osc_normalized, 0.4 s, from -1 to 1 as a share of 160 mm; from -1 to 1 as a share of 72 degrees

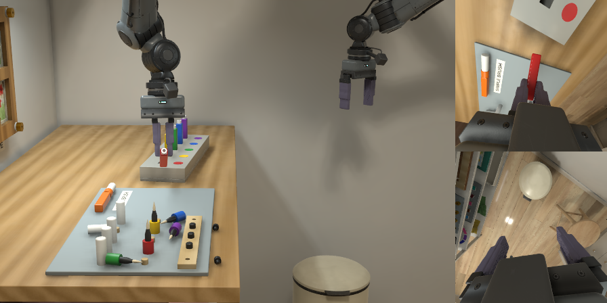R 80 -250 139, 0 0 -100, -17 -99 0, 94. L 209 383 99, -13 11 -99, -67 -74 0, 16. Base. Camera -761 1309 437, 63 -74 -25, -76 -65 0

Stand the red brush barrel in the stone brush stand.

[0.000, 0.000, 0.000, 0.000, 0.000, 0.000, -1.00, 0.046, -0.044, 0.044, 0.044, 0.063, 0.218, 0.76, 0.000, 0.000, 0.000]
